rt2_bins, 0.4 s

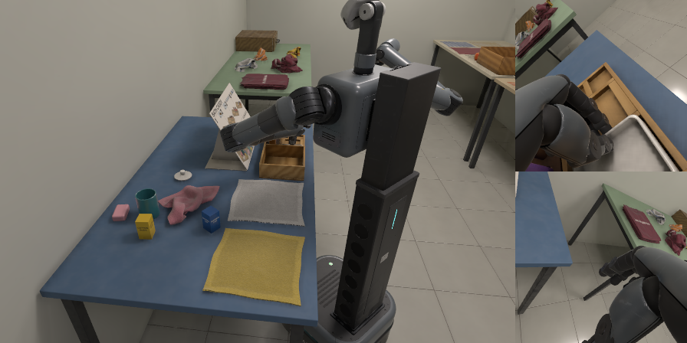R 372 -479 265, 0 0 -100, 100 0 0, 96, tips 17 -13 122, 29 106 123, 6 107 125, -18 107 121. L 446 -94 36, 2 -2 -100, -66 75 -3, 0, tips 17 -39 123, 24 -53 125, 6 -53 124, -14 -43 56. Base. Camera -604 966 789, 67 -53 -52, -63 -78 -1

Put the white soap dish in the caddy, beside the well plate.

0 128 128 128 128 128 128 0 128 128 128 128 128 128 128 128 128 128 128 128 128 128 126 128 128 128 255 128 130 130 128 127 129 128 127 128 128 128 128 128 128 128
